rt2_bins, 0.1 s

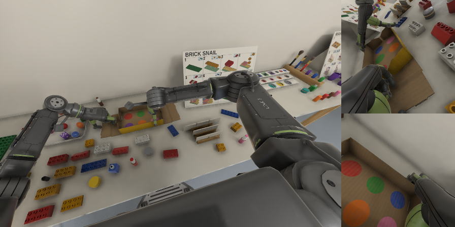R 495 -25 27, -3 2 -100, 100 1 -3, 96, tips 14 -37 106, 21 130 107, 4 130 108, -13 131 104, -31 124 85. L 495 219 -1, 1 -8 -100, -2 100 -8, 31, tips 16 -14 107, 16 -77 108, 6 -43 74, -10 -40 66, -21 -39 59. Base. Head -15 51. Camera 92 -18 515, 61 -16 -78, -26 -97 0

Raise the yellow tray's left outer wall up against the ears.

0 128 128 128 128 128 128 0 128 128 128 128 128 128 128 128 128 128 128 128 128 128 128 128 128 129 128 128 128 181 128 128 128 128 128 128 128 128 128 128 128 128 128 128 128 128 128 128 128 128
